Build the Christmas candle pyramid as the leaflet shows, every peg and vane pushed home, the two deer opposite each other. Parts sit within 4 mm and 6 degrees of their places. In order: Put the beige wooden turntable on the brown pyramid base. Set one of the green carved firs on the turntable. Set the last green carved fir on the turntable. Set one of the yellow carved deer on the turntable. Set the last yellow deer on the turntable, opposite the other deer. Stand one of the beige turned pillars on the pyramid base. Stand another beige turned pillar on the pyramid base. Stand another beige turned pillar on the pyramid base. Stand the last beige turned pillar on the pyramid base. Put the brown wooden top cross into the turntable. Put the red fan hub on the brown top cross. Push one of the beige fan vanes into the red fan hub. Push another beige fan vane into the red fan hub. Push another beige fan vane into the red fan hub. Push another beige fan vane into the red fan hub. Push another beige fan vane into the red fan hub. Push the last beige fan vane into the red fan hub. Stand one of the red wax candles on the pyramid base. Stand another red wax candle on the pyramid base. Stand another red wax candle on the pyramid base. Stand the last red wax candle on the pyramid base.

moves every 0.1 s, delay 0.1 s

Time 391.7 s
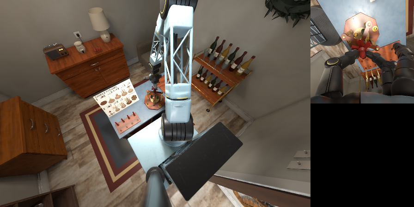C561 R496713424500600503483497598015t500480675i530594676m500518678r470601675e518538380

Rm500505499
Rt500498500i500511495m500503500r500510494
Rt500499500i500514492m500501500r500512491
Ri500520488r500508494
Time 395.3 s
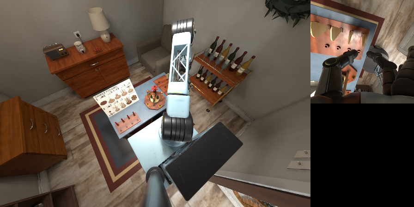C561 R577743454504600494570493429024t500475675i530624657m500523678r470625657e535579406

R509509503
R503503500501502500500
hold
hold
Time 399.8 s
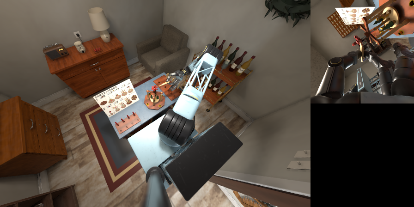C561 R533716441414525456544579457000t500488674i530595676m500509677r470594676e584609399

hold
hold
hold
hold
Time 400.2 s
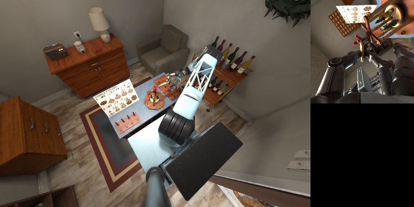C561 R532716441413523456543579457000t500488674i530595676m500509677r470594676e584610399

hold
R499500500
R497500499500499500500
R496500498
R496501498501499500500
R496501498501499500500
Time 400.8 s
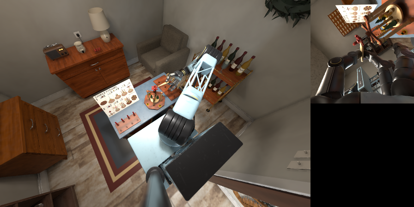C561 R531716440414523455543579457000t500488674i530595677m500509677r470594676e584610399

R495500498
R494500497
R494501497
R495501497
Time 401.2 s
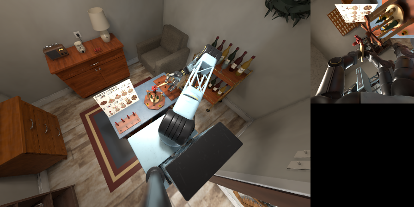C561 R530717439414524455544580458000t500488674i530595676m500509677r470594676e583610399

R495501498
R495500498
R495500498
R495501498
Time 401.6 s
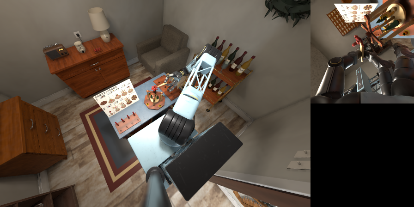C561 R527717438414523454544580458000t500488674i530595676m500509677r470594676e583609400

R495501497
R495500497500500499500
R495499497
R495498498
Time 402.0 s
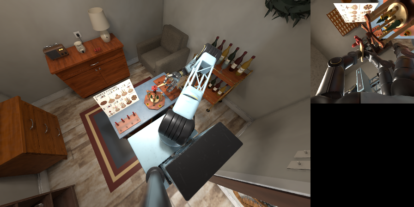C561 R525718437414524455544580458000t500488674i530595676m500509677r470594676e582608400

R495498498501500499500
R496498498
hold
hold
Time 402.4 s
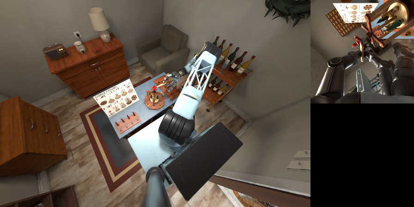C561 R523717437414525455545579459000t500488674i530595676m500509677r470594676e581606400

hold
R502500495500504500500
R504501489500510500500
R507501481500517500500
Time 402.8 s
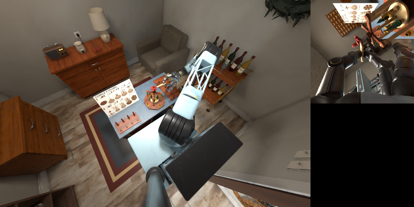C561 R523717436414525456544579458000t500488674i530595677m500509677r470594676e582605399

R508500476499522500500
R506500472499525500500e544477463
R504500471500526500500
R502500470500526500500
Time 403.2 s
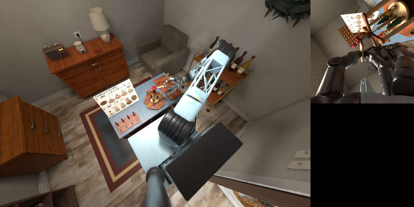C561 R526717428405525482530579447000t500488674i530595676m500509677r470594676e596597388

R500500471500525500500
R496500471500525500500
R494500472500525500500
R492499473500525500500
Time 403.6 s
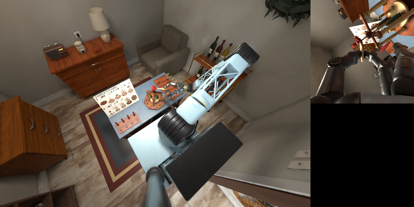C561 R526718417404524517509579440000t500488674i530595676m500509677r470594676e614593371

R490500475500524500500
R490500480500519500500
R492499486500513500500e517513477
R496500494e504503495
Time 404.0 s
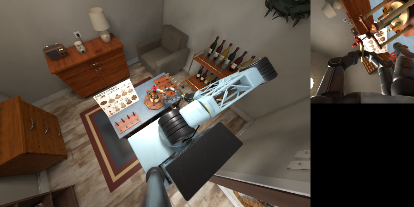C561 R522718408415523547489580440000t500488674i530595676m500509677r470594676e630599352

hold
hold
hold
hold
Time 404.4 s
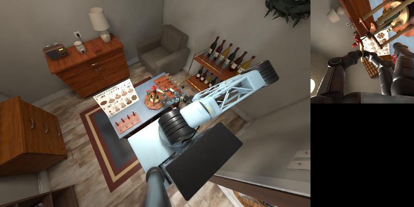C561 R521718406417524551486580441000t500488674i530595676m500509677r470594676e631600350

Rt500518491m500471484
Rt500506498m500490496
Rt500499500m500500501
Rm500501500
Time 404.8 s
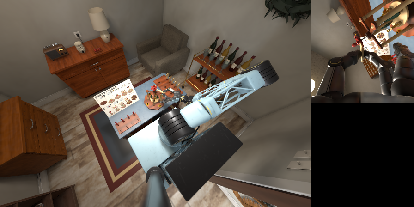C561 R521718406417524551486580441000t500488675i530595676m500509678r470594676e631600350

Rt500499499
Rm500500499
Rt500497500i500504498m500503499r500504498
Rt500496500m500504499
hold
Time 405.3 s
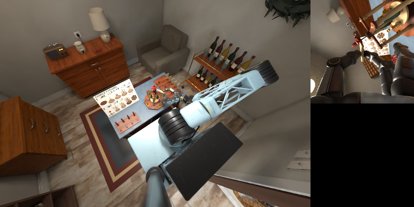C561 R522718406417524551486580441004t500485675i530596676m500512677r470596675e631600350

Ri500511494m500503500r500511495
Rt500499501i500516490m500502501r500514492
Ri500518489r500520488
Rt500499501i500516489m500501501r500517488
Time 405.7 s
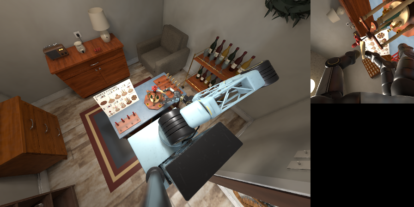C561 R522718406417524551486580441010t500482675i530609669m500516677r470607669e631600350

Ri500511491r500513491
Ri500506494r500507494
R501499499t500498500i500504496m500502500
R507498494500501500500t500494500i500503497m500506500r500501499e496491503
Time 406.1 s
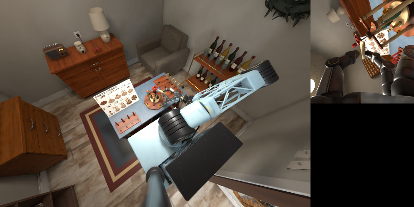C561 R522718406417524551486580441012t500481676i530619662m500516678r470623658e631600350

R516498490499500499500i500503497r500505496e491481507
R527501495497498495500r500505496e485469510
R535506506494496491500i500503497
R539512522490493486500i500503497
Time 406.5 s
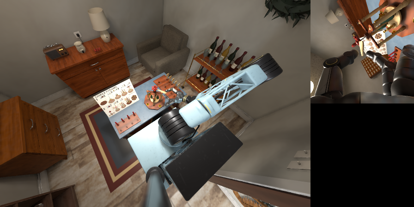C561 R530718404418529549490578439022t500476676i530617663m500522678r470625657e628593352

R538515535488492481500
R533516544487492479500
R528516545488493479500i500506495e455470534
R525517546488493478500i500506495e465482526
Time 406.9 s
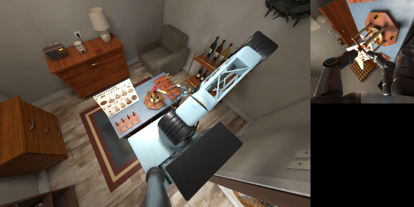C561 R545724417424555534516567427023t500476676i530615665m500522678r470623658e611576365

R525518547488494477500e466488526
R524518548488495476500i500505496e459492532
R522518546489496476500i500505496e452495536
R522517544490496476500i500505496e447499538
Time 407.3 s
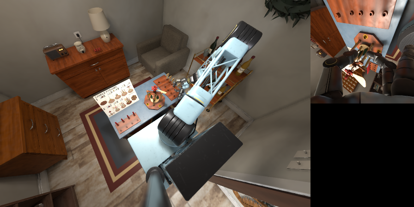C561 R555732436443580517540545420023t500476676i530619662m500522678r470623658e596571377

R521516540491497476500i500504496e443503539
R519515538492497477500i500503497e441506537
R518515537493497477500e439511536
R519515537493497476500e437517535
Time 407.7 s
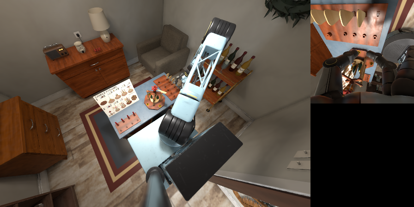C561 R564739452469595504554521418023t500476676i530624658m500522678r470623658e576572391

R518515537494498475500e437521532
R514516531495498478500e444525527
R510517522497498483500e453524521
R506512512499499490500
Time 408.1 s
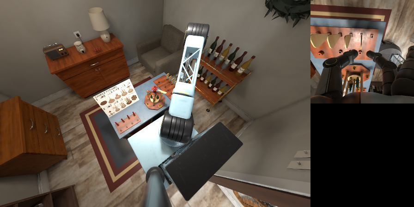C561 R572745465498600495559497419023t500476676i530625657m500522678r470623658e554581404

hold
hold
R500501499500500499500
hold
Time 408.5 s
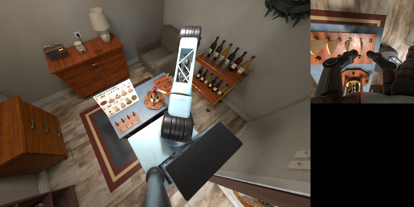C561 R573747468504600495559494420023t500476676i530625657m500522678r470623658e546585407

hold
hold
R500510499m500499500
R500520500t500504500m500496500
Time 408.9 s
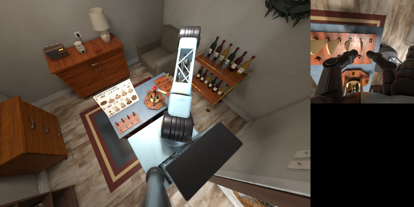C561 R573748468504600495559493420023t500476676i530625657m500522678r470623658e546585407

R500526500m500495500
R500522501t500504500m500495500
R500513499t500504500m500495500
Rt500504500m500495500
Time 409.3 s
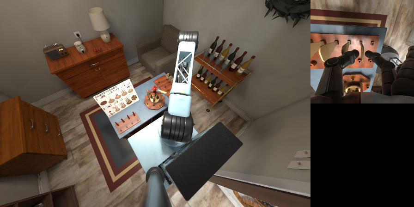C561 R573757467504600494559493420015t500479676i530625657m500518678r470623658e546593409

R500500500t500504500m500495500
Rt500504500m500495500
Rt500504500m500495500
Rt500504500m500495500
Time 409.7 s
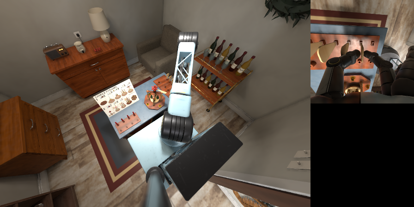C561 R573758467504600495559493420005t500484675i530625657m500512678r470623658e546594410

Rt500504500m500495500
Rt500503499m500493497r500501499
Rt500513494i500494505m500479489r500498501
Rt500522488i500493506m500466478r500495505
Rt500525486i500493506m500463475r500492506
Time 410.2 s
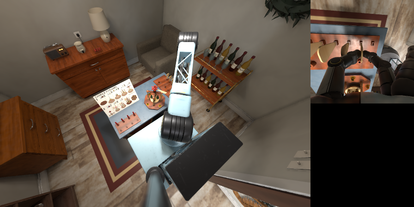C561 R573758467504600495559493420000t500486675i530622659m500508678r470620661e546594409

Rt500525487i500492506m500463476r500492506
R500498500i500492506r500492506
R500490500i500492506r500492505
R499480500500500501500i500492505r500493505
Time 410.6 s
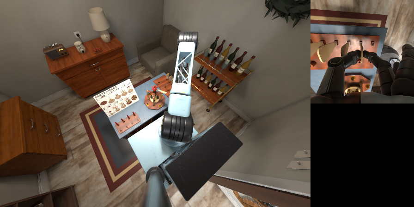C561 R573757467504600494559493420000t500487675i530613666m500508677r470611668e546594409

R495475498499497506500i500492505
R490477494497494512500i500492505r500495503
R487481492495491519500i500492505r500500499
R483483491495489524500
